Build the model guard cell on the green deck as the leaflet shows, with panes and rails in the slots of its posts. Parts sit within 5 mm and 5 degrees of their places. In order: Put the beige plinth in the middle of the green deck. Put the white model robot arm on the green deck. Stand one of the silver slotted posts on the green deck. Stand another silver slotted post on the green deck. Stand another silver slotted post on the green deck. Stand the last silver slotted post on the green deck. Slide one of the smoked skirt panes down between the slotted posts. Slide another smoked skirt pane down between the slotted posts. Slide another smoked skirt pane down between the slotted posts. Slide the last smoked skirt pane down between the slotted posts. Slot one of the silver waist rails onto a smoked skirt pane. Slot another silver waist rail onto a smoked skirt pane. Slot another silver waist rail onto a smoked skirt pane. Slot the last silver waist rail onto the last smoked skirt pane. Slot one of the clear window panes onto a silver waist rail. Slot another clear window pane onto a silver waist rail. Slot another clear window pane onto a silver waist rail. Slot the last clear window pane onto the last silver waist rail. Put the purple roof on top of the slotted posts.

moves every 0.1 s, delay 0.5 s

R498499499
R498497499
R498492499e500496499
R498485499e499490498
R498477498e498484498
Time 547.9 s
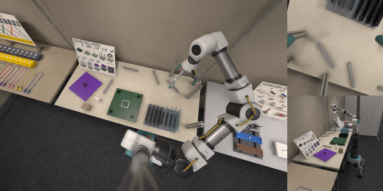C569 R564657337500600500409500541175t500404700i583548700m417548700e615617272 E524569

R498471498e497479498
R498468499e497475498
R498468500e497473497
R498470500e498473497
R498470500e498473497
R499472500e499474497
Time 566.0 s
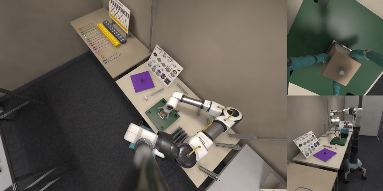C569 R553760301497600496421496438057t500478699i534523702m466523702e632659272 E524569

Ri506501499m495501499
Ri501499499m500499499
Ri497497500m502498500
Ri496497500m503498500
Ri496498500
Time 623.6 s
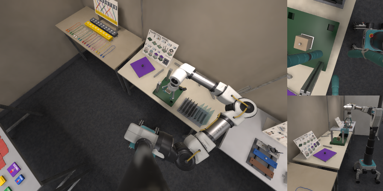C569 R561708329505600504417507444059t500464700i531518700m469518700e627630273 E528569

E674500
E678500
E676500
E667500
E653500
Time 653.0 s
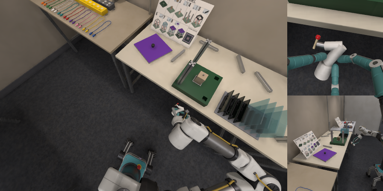C569 R564669287533574559566527430018t500474699i510506700m492505698e616627201 E524569

R532455540515495481500
R536458542517496483500
R538462542518497484500e506508487
R540467541519499486500e506511489
R538471539518499488500e505510491
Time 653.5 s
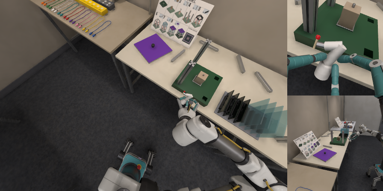C569 R573650301541556572580517442018t500474699i510506700m492505698e616621199 E524569

R535478537516500490500
R532485536513500492500
R526494532510500494500
R520501528
R514506522
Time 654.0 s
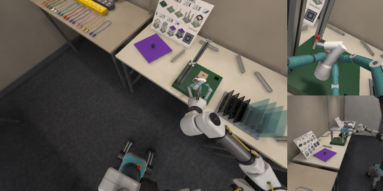C569 R590631320547525584585511449018t500474699i510506700m492505698e617623196 E524569

R510507518
R505505511
hold
hold
hold
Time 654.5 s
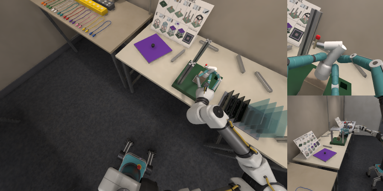C569 R601628333549511587586511450018t500474699i510506700m492505698e617627198 E524569

hold
hold
hold
R497498499
hold
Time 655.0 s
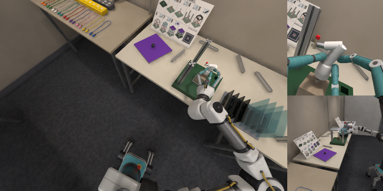C569 R602630336549510587586511450018t500474699i510506700m492505698e617628199 E524569

hold
R498498500
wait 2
R498501499
R497504499
R497506499
R497506499
R497504499
R498502499
R498503500
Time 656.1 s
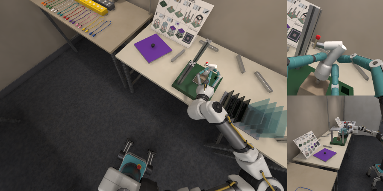C569 R602630336549510587586511450018t500474699i510506700m492505698e617628199 E524569

R499504500
R499505500
R499505499
R498505499
R498505499
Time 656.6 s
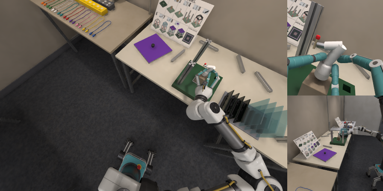C569 R601633336549510587586511450018t500474699i510506700m492505698e617629200 E524569

R498504500
hold
hold
hold
Rt500491500i506504500m494503499
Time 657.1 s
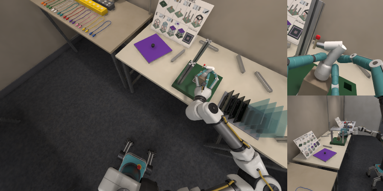C569 R601635336549510587586511450018t500474699i510506700m492505698e617631199 E524569

Ri505503499m495503499
Rt500491500m495503498
Rt500491500i506504499m494504499
Rt500496500i508505501m491505501
Ri509505501m489507503
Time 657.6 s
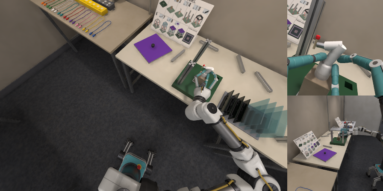C569 R601636336549510587586511450019t500473699i510506700m492505698e617631200 E524569

Rt500501500i509505501m488507503
Ri508505500m490506502
Ri507504500
hold
hold
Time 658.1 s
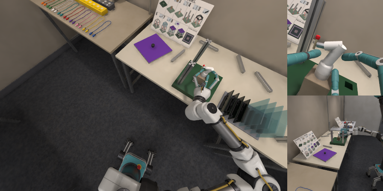C569 R601636336549510587586511450048t500461699i523513700m477513698e617631200 E524569

hold
R496498494
R493497488e502498493
R490496483e503497490
R489495481
R490494478
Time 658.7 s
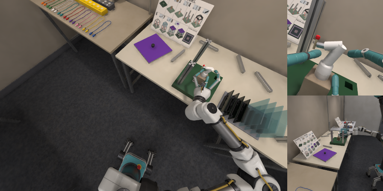C569 R601636336549510587586511450060t500462699i531518700m469518700e617631200 E524569

R492491473
R494487469
R497483466
R499484470
R500487476
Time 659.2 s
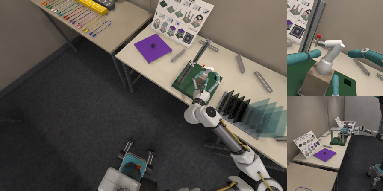C569 R599635330549510587586511450060t500462699i531518700m469518700e618630197 E524569

R499492486
R499495493
hold
hold
hold
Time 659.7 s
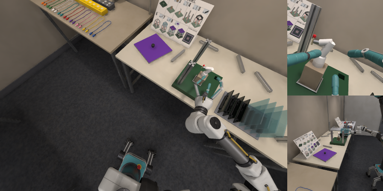C569 R598630318549510587586511450060t500462699i531518700m469518700e620629188 E524569

R498497499
R498494499e500500497
R498489499501500500500e500501497
R498484498e499499496
R498481498501500499500e498496495
R498477498e496490494
R497471498e495485493
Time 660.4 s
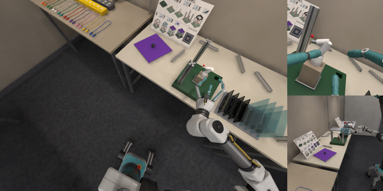C569 R598629317549510587586511450060t500462699i531518700m469518700e620629187 E524569

R498468498e494481493
R498466499e494479493
R499463499e493478493
R498463499e493477493
R498465499e493476493
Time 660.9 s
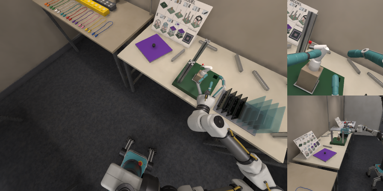C569 R602630327549509587586511450060t500462699i531518700m469518700e624635196 E524569

R498467499e493475493
R499469500e494475492
R499469500e494475493
R499471500e494476493
R498471500e494476493
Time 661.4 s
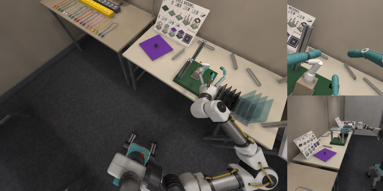C569 R609631344549509587586511450060t500462699i531518700m469518700e628640211 E524569

R498471500e494475493
R498469499e494474493
R499468500e494473493
R499468500e495473494
R498471500e495475495
